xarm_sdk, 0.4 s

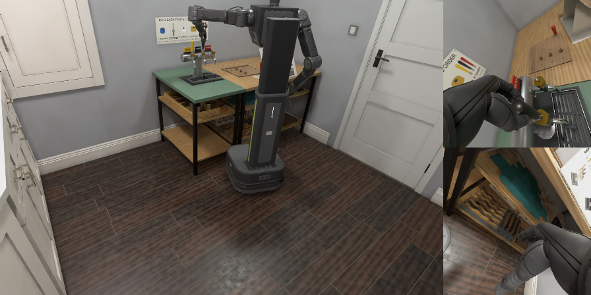R 163 -299 660, -7 -19 -98, 99 13 -10, 81, tips 13 -10 103, 18 89 104, 3 90 105, -11 90 102, -24 88 86. L 566 350 1085, -1 2 -100, -80 60 2, 22, tips 13 -21 104, 20 -55 106, 6 -55 105, -8 -34 52, -17 -33 46. Base. Camera -1662 829 1515, 80 -25 -55, -27 -96 5
right.set_servo_cartesian([163.3, -299.0, 659.9, -174.3, 10.0, 98.8])
right.set_gripper_position(850)
right.move_thumb(12.7, -10.4, 103.3)
right.move_index(17.7, 89.0, 104.2)
right.move_middle(3.4, 89.7, 105.3)
right.move_ring(-10.5, 90.0, 102.2)
right.move_little(-23.6, 87.9, 85.7)
left.set_servo_cartesian([566.5, 349.6, 1085.0, 178.8, 0.4, -127.0])
left.set_gripper_position(227)
left.move_thumb(13.2, -20.7, 104.5)
left.move_index(20.1, -54.8, 105.6)
left.move_middle(5.6, -54.8, 104.8)
left.move_ring(-7.9, -33.9, 51.6)
left.move_little(-17.3, -33.1, 46.3)
base.move(0.0, 0.0, 0.0)

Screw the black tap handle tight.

right.set_servo_cartesian([163.7, -298.7, 659.9, -174.3, 10.0, 98.7])
right.move_thumb(12.5, -10.3, 103.3)
right.move_index(17.8, 89.0, 104.3)
right.move_middle(3.3, 89.6, 105.3)
right.move_ring(-10.6, 89.9, 102.2)
right.move_little(-23.7, 87.8, 85.8)
left.set_servo_cartesian([568.7, 347.8, 1085.7, 180.4, 0.2, -158.0])
left.set_gripper_position(73)
left.move_thumb(14.3, -44.0, 96.8)
left.move_index(18.1, -41.9, 101.6)
left.move_middle(5.1, -45.7, 101.3)
left.move_ring(-8.8, -33.9, 48.9)
left.move_little(-17.5, -33.1, 43.6)
base.move(0.0, -0.1, 0.0)
